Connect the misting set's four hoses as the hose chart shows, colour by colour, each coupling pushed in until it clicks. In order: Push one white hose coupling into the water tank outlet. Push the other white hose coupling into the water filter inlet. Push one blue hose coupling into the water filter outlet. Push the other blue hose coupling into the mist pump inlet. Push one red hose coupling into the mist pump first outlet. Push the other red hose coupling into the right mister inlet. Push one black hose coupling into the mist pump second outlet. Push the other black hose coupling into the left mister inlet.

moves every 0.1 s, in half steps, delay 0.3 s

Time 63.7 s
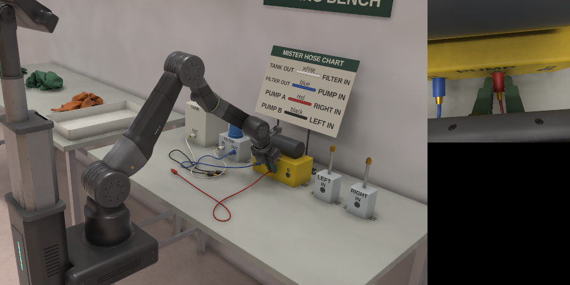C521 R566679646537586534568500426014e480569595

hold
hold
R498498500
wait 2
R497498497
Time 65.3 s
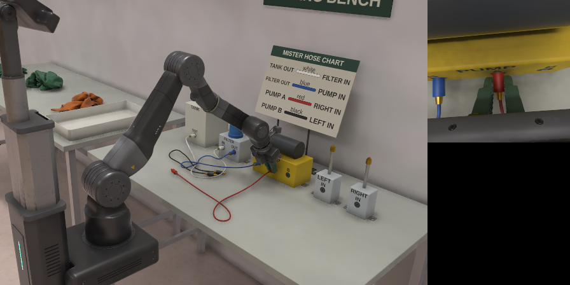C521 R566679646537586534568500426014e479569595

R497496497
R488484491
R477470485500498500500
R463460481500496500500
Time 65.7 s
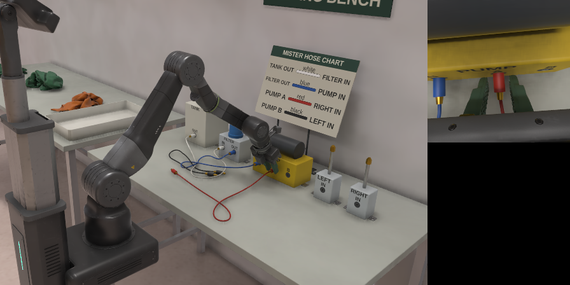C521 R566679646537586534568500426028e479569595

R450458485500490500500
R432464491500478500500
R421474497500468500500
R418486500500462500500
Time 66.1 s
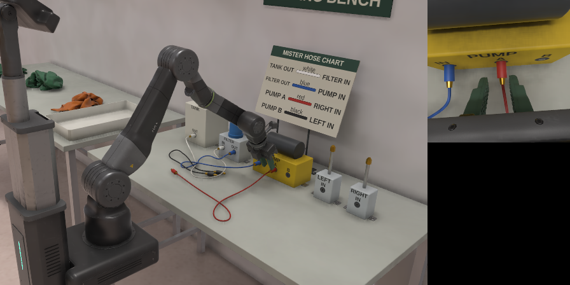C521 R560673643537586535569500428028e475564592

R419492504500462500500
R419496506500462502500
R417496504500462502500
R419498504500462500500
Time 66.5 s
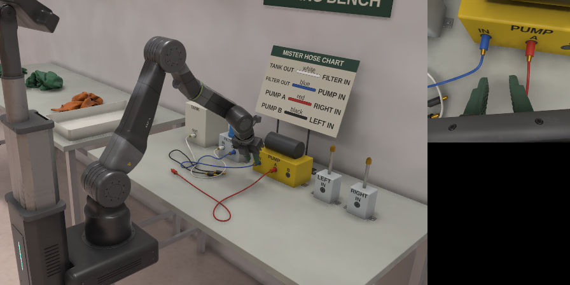C521 R545668643529586542583500444028e465557586

R419498504500460500500
R417500504500460502500
R418498502500462502500
R418498502500462500500
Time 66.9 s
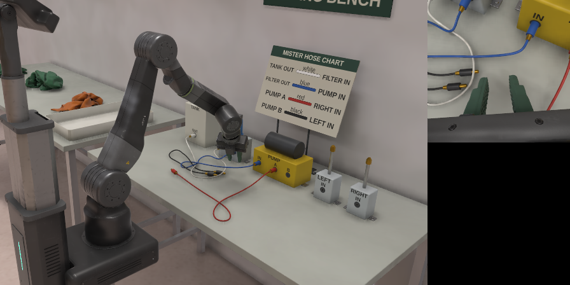C521 R527668644516586548595499470028e459553582

R418498502500462500500
R418500502500462500500
R418502502500462500500
R418502502498462502500
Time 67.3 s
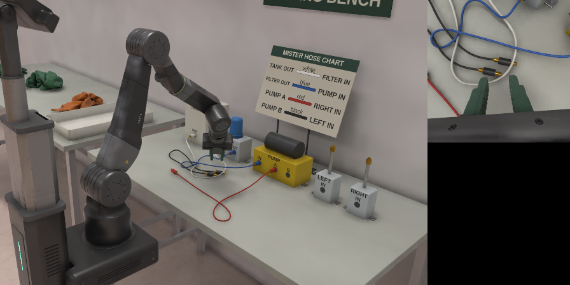C521 R507668645499586551600499503028e453550580

R418504500498462502500
R420506502500462500500
R423512505500464500500
R435520508500472500500
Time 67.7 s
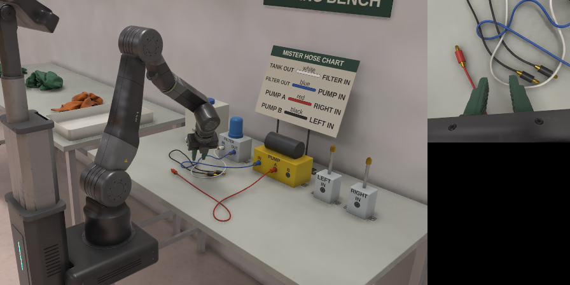C521 R489668646485587547595500531028e448549579

R452526512500484502500
R471524510500492502500
R486520507
R493510503
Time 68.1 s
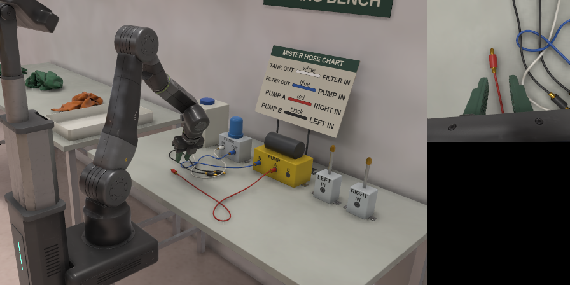C521 R474672647474587542585500552028e445549581

R498502502
hold
hold
R496514507
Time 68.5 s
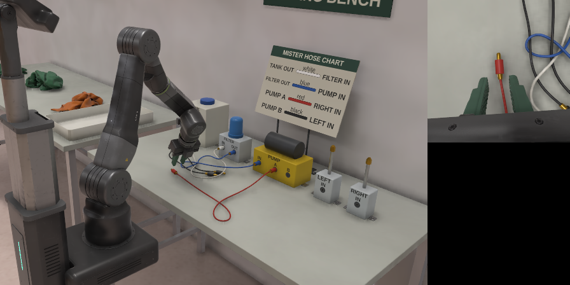C521 R471676649473587542584500554028e446550585

R491532514
R487542520502500500500
R487542520
R488536516
R491526512
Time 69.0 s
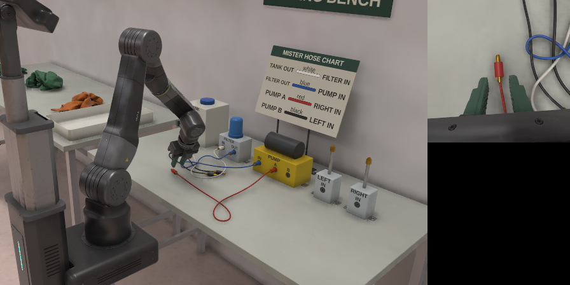C521 R470679651473587542584500554028e447552588

R494516507
R495508503500500500472
hold
hold
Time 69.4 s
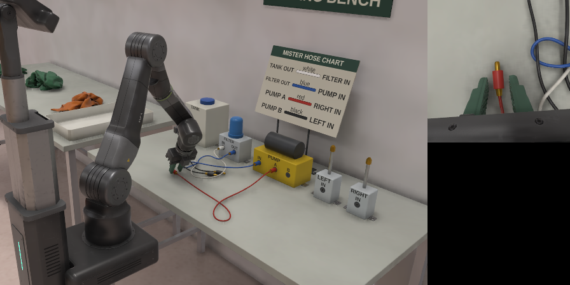C521 R468687655473586542584500554028e450556596

hold
hold
hold
hold
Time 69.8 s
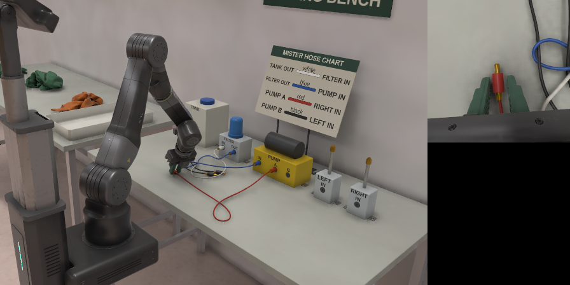C521 R467688656473586542584500554015e450556597

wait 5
R504480491
R512458482500502498500
R531444470500504500500
R550444458500508500500
R571452448500516500500
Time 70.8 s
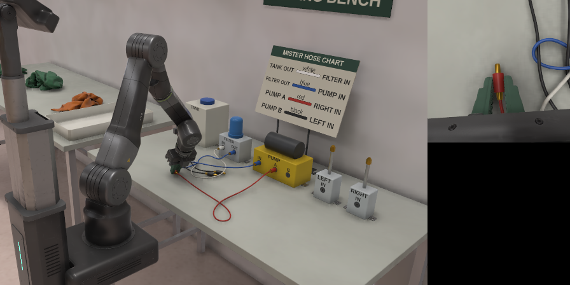C521 R468687655473586542584500555014e450555596

R583464441500522500500
R592476437500526500500
R594482437500528500500
R594488439500528500500
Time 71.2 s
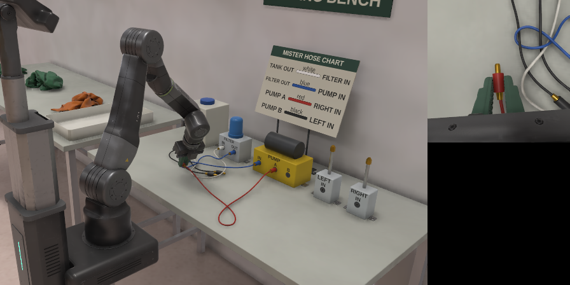C521 R478676647476586544588500548014e449550584

R594492439500528498500
R596494438500530498500
R596494438498530500500
R596494440498528500500
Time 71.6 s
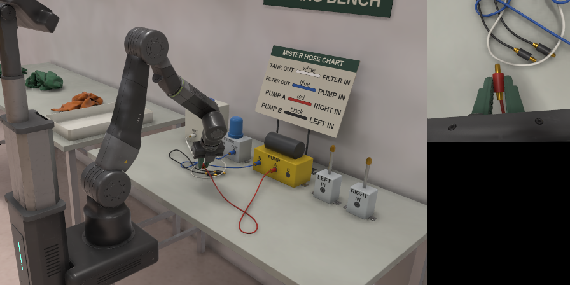C521 R499671633485586549596500530014e454549576

R594496439500528500500
R594498437500528498500
R596498438500528498500
R596500440500528500500
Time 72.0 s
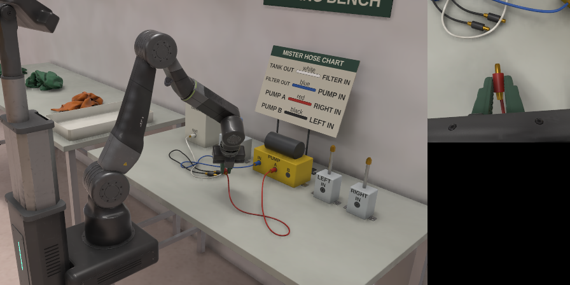C521 R520670619496586550600500508014e461551571

R596500440500530500500
R594500437500530498500
R594500437500528498500
R596500440498528500500
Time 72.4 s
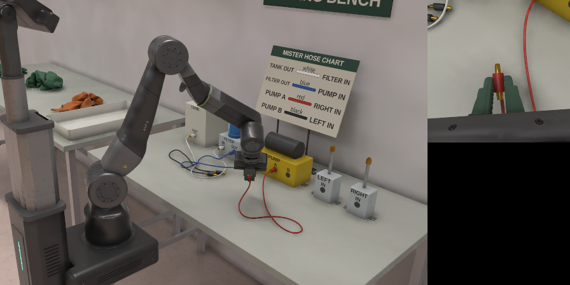C521 R541670606506586551599500487014e471554567

R596502440498528500500
R595504441500528498500
R595506441500530498500
R597506442500530498500
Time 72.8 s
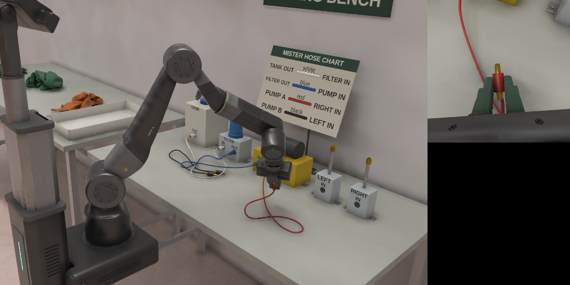C521 R560670593516586549595500468014e481559563

R597508444500528498500
R598512448500528498500
R600516455498528498500
R603520472498524500500
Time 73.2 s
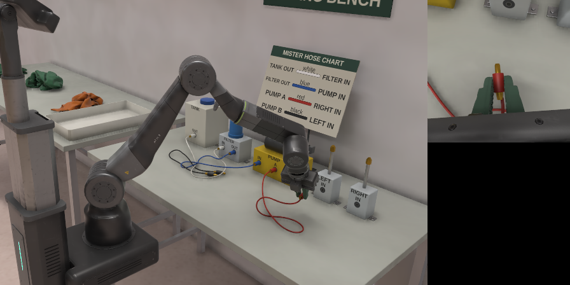C521 R585672579527586543584500446014e492567559

R600522492500518500500
R581518514500512498500
R559510530
R534502530
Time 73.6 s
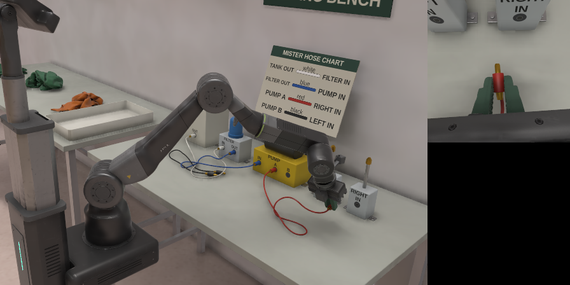C521 R607676569535586537572500430014e505580556

R516500520
R506496510
hold
hold
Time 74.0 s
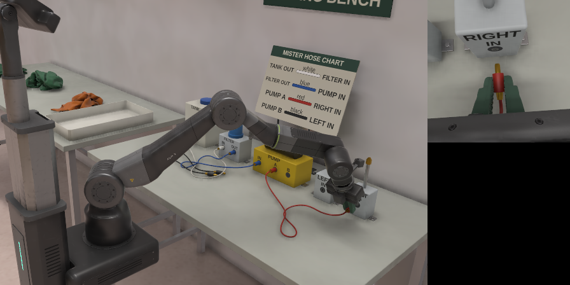C521 R622679573537586535568500426014e514591559

hold
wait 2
R495496503
hold
hold
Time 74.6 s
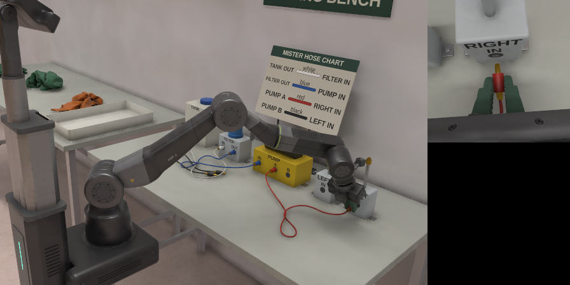C521 R623679574538586535568500427014e514592560

hold
R502500502
R506500508
R508500510
R506498508
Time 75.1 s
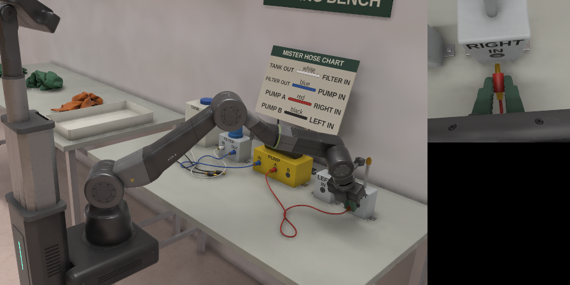C521 R622679574538586535568500427014e514592560

R508496508
R508498510
R510498510
R511498513
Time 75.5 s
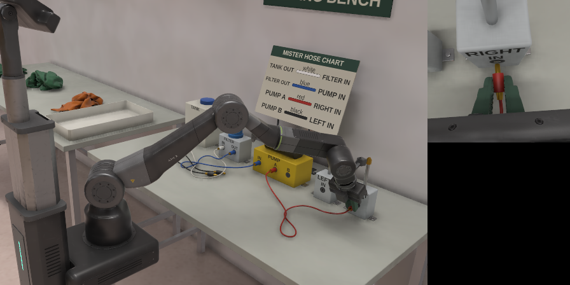C521 R624679576538586535568500427014e515594561

R515498516502502498500
R517500516503502497500
R518500518
R520500519504502493500
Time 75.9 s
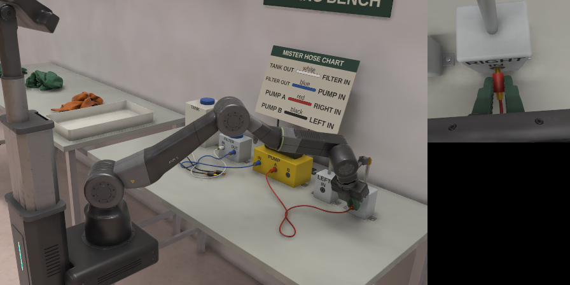C521 R626679578537586535568500427014e517597562

R522500519
R520500519
hold
R515500516
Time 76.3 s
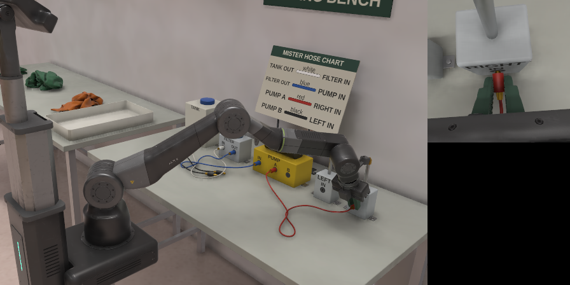C521 R627679578536586535568501426014e518599562

R510500510501500494500
R503498505501500496500
R498498500
R495498497500500498500
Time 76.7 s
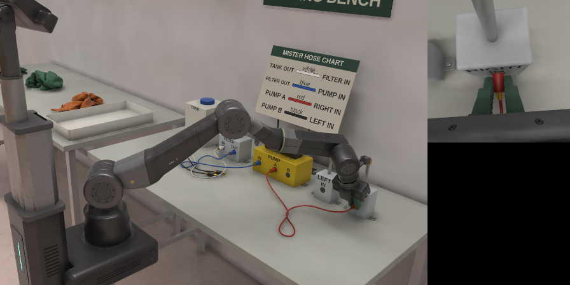C521 R627679579537586535568501426014e518599563

R493498496
hold
hold
R496496499500500500500 B500500500
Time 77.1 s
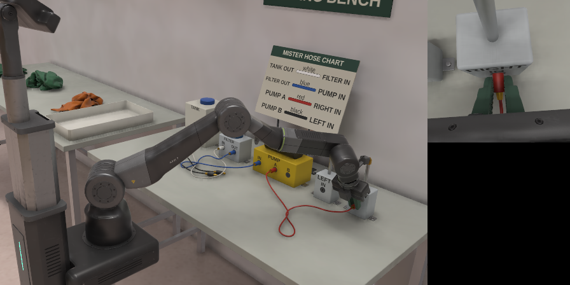C521 R627679579537586535568500426014e517597563

hold
hold
hold
hold
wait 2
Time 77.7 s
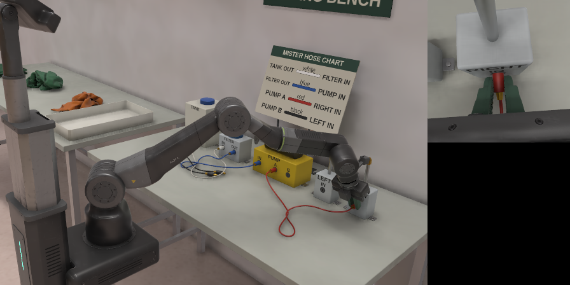C521 R627679579538586535567500426014e517597563

hold
R496498499500500500514
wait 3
R496494499
R487484493
R474470488
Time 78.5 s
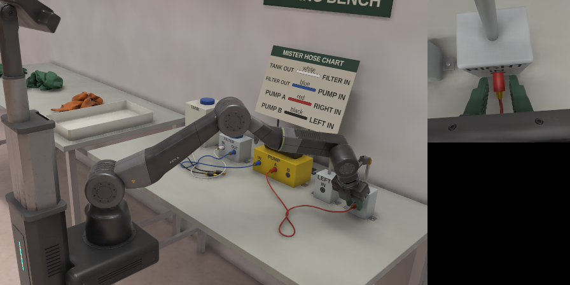C521 R627679579538586535567500426028e517597563

R450454493500502500500
R429452505500506500500
R412462525500512500500
R403478540500520500500
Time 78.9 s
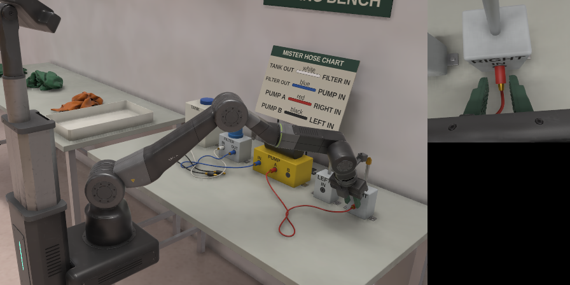C521 R623675577538586535567500426028e515593562

R402488552498524500500
R405492557498524502500
R408496561500524502500
R408496561500524500500
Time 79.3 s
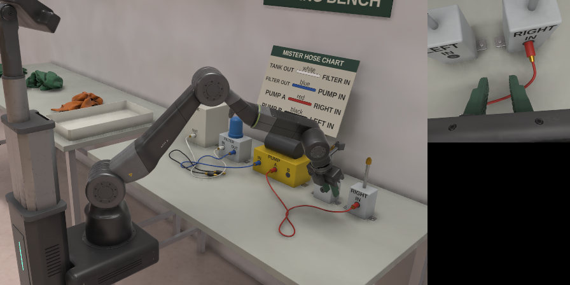C521 R607669582541586531560500420028e500575564

R410496564500526500500
R409498566500526502500
R411500566500526502500
R412498564502526500500
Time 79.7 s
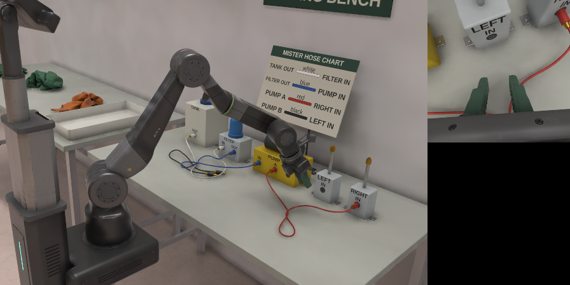C521 R585668597547586521542500409028e485564572

R411498566502526500500
R411498566500524500500
R413498567500524500500
R414500565502526500500
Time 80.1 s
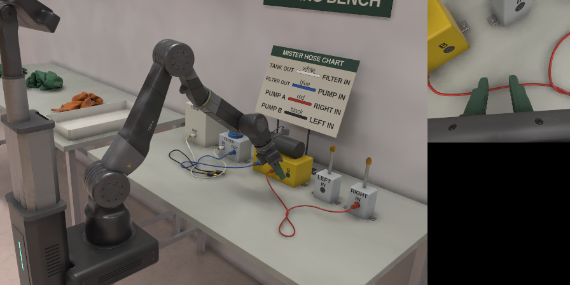C521 R568668610549586513526500403028e472558580

R413500567502526500500
R411500566502526500500
R411500566502526500500
R414500565500526502500
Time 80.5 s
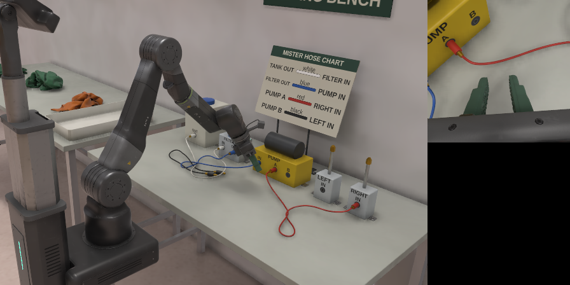C521 R546668626551586502505500400028e462556586

R414500565500524502500
R411502566502524500500
R411504566502524500500
R417510561500522502500
